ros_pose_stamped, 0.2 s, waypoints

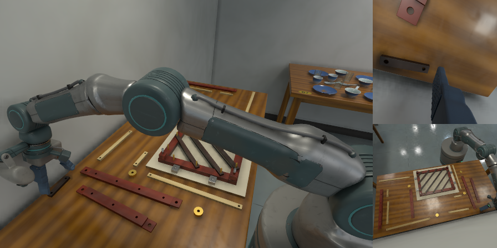R 781 -200 49, 12 16 -98, 28 94 19, 90. Base. Camera 366 227 576, -3 -83 -56, -100 3 2
pose: {position: {x: 0.7815, y: -0.1996, z: 0.0485}, orientation: {x: 0.146, y: 0.984, z: 0.088, w: 0.049}}
gripper: {position: 0.0896}
base: {forward: 0.0000, left: 0.0000, turn_left: 0.000}

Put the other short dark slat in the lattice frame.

pose: {position: {x: 0.7841, y: -0.2006, z: 0.0472}, orientation: {x: 0.141, y: 0.985, z: 0.088, w: 0.054}}
gripper: {position: 0.0900}
base: {forward: 0.0000, left: 0.0002, turn_left: 0.000}
